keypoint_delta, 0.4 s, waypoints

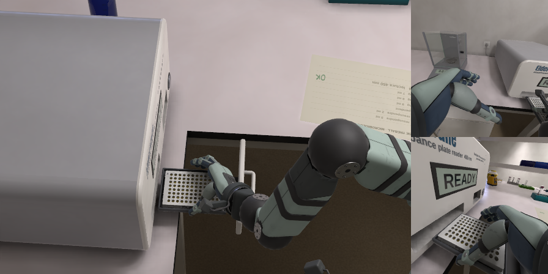R -22 1218 723, -67 73 14, 6 -14 99, 81, tips 12 -16 100, 17 93 102, 3 94 103, -10 94 100. L 49 1050 425, -31 61 73, 93 2 37, 81, tips 13 10 103, 18 -89 104, 3 -89 105, -11 -90 102. Camera 1284, 0 82 57, 100 0 0

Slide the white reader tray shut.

R500491501500499504500500495t501501500i500500500m500500500r500500500 L500500500
